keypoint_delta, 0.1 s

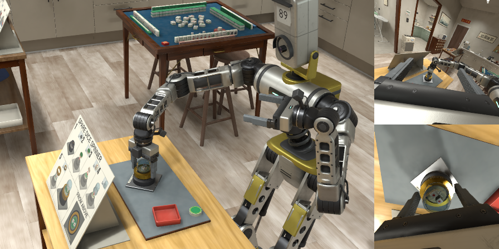R -131 1091 1572, 0 100 0, 78 0 -63, 85. L 221 689 1326, -88 7 48, 47 -13 87, 110. Base. Camera 1155, 1 49 87, 100 -3 0

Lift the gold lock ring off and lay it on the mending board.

R500500500501501501499501499 B500500500
